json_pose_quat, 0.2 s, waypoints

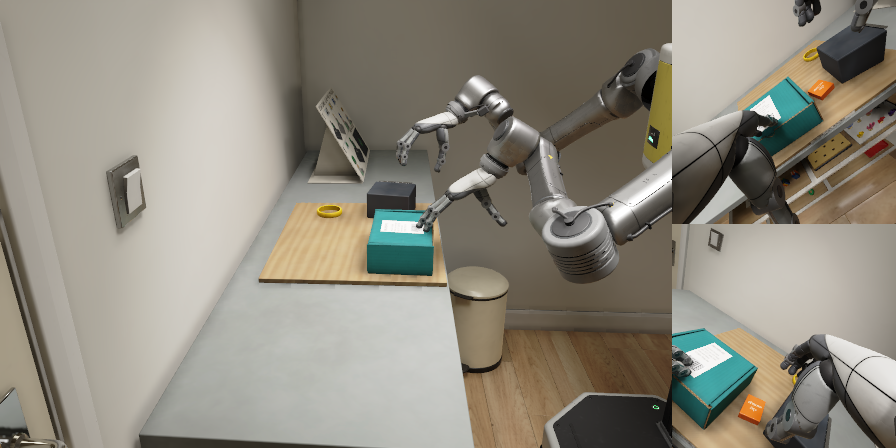R 644 -160 1034, 22 21 -95, 96 14 25, 77, tips 11 4 133, 25 97 136, 7 97 135, -11 98 132. L 544 25 937, -9 -1 -100, -100 4 9, 104, tips 6 32 123, 28 -141 119, 6 -158 118, -15 -141 119. Base. Camera 696 1271 1449, 11 -92 -38, -99 -11 -3
{"right": {"position": [0.644, -0.160, 1.034], "rotation": [0.016, 0.636, 0.756, 0.151], "gripper": 0.077, "thumb": [0.011, 0.004, 0.133], "index": [0.025, 0.097, 0.136], "middle": [0.007, 0.097, 0.135], "ring": [-0.011, 0.098, 0.132]}, "left": {"position": [0.544, 0.025, 0.937], "rotation": [0.036, 0.693, -0.720, -0.026], "gripper": 0.104, "thumb": [0.006, 0.032, 0.123], "index": [0.028, -0.141, 0.119], "middle": [0.006, -0.158, 0.118], "ring": [-0.015, -0.141, 0.119]}, "base": [0.000, 0.000, 0.000]}

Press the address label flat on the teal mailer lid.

{"right": {"position": [0.645, -0.160, 1.034], "index": [0.025, 0.097, 0.135], "middle": [0.006, 0.097, 0.135], "ring": [-0.011, 0.097, 0.131]}, "left": {"position": [0.545, 0.024, 0.931], "rotation": [0.038, 0.693, -0.719, -0.029], "index": [0.027, -0.142, 0.119], "middle": [0.005, -0.157, 0.119], "ring": [-0.016, -0.141, 0.119]}}
